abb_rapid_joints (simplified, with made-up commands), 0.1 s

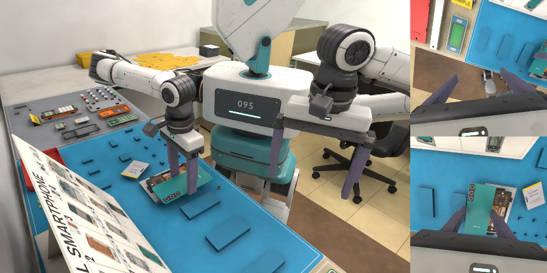R joints 115 29 -95 108 -67 91 -75, 384 -87 49, -1 0 -100, -45 -89 1, 73. L joints 130 45 -95 100 -58 107 -122, 393 213 172, 0 0 -100, 0 -100 0, 128. Torso joints 209. Base. Camera 840 198 514, -77 -37 -52, -44 90 0
T_ROB_R: MoveAbsJ [115.1,29.2,-95.1,108.0,-66.7,90.6,-75.5], v10, fine, tool0;
T_ROB_R: g_MoveTo 73.3;
T_ROB_L: MoveAbsJ [130.1,44.9,-95.5,99.6,-57.6,107.3,-121.5], v10, fine, tool0;
T_ROB_L: g_MoveTo 128.0;
Set_torso [209.1];
Set_base [0.0,0.0,0.0];

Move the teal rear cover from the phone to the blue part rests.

T_ROB_R: MoveAbsJ [113.3,21.9,-95.3,99.3,-68.1,90.1,-77.0], v400, fine, tool0;
T_ROB_R: g_MoveTo 68.1;
T_ROB_L: MoveAbsJ [130.0,44.9,-95.5,99.8,-57.6,107.1,-121.5], v10, fine, tool0;
Set_torso [210.1];
